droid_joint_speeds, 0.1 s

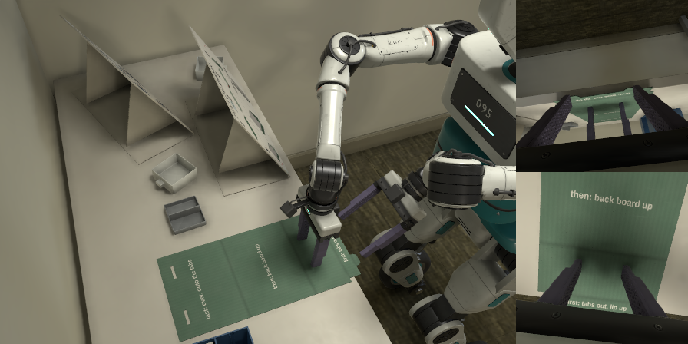R joints 98 4 -113 72 -79 69 -116, 518 5 14, 7 0 -100, 2 -100 0, 70. L joints 102 -9 -128 125 -137 91 -32, 397 4 21, 77 1 -64, -1 100 0, 109. Torso joints 307. Camera 851 598 1033, -22 -63 -74, -94 33 0

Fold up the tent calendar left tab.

[0.00, 0.00, 0.00, 0.00, 0.00, 0.00, 0.00, 0.45, 0.00, 0.00, 0.00, 0.00, 0.00, 0.00, 0.00, 0.15, 0.000]
